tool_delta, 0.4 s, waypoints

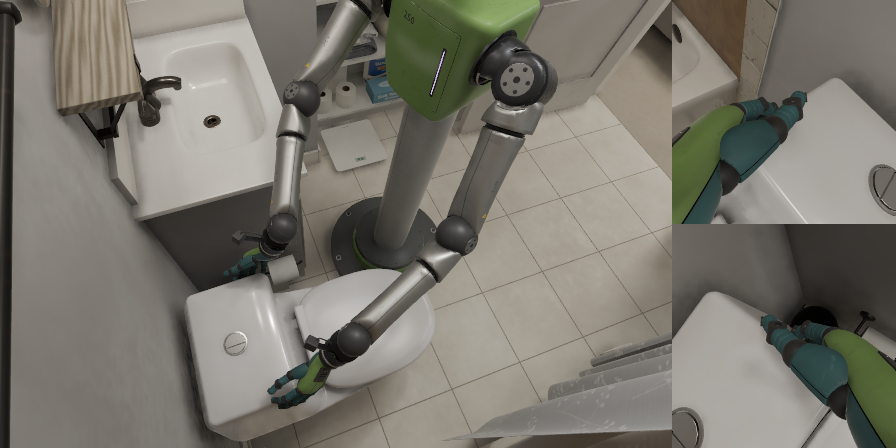R -195 1053 367, -12 64 -76, -56 59 59, 19, tips 69 88 87, 29 118 116, 4 126 123, -20 119 117, -45 101 101. L -93 1053 162, -70 65 30, 15 -28 95, 21, tips 69 -87 86, 30 -116 117, 3 -131 121, -20 -124 115, -43 -98 102. Camera 1364, 3 88 47, 100 -3 0

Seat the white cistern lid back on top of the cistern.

R504463507510502501485t500500500i502489504m503483507r497477507l505484506 L504519519489503496485t500500500i500500500m506536511r500541511l502501500
